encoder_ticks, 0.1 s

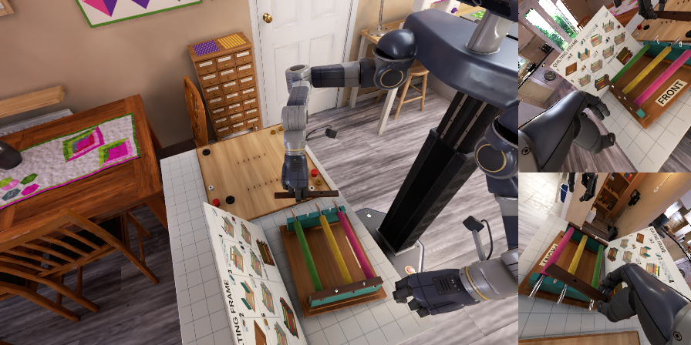R joints 30 81 -79 90 87 -64 -9, 496 -2 1049, 0 -1 -100, 39 92 -1, 12, tips 14 33 124, 24 60 126, 7 61 125, -10 43 56, -22 42 51. L joints 84 46 -47 116 66 -103 -16, 383 361 1052, 0 0 -100, -94 34 0, 32, tips 15 -23 124, 23 -70 125, 6 -70 125, -10 -40 66, -22 -39 60. Torso joints 629. Base. Camera 710 421 1715, -14 -64 -76, -94 33 -10
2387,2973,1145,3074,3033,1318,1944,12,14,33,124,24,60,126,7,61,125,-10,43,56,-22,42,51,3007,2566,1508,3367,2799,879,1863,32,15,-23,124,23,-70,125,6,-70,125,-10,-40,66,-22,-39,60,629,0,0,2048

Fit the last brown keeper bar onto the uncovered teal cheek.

2349,2944,1143,3054,3058,1315,1849,0,17,53,116,22,48,122,6,50,121,-10,43,56,-21,42,51,3007,2566,1508,3367,2799,879,1863,32,15,-23,124,23,-70,125,6,-70,125,-10,-40,66,-21,-39,60,629,0,0,2048
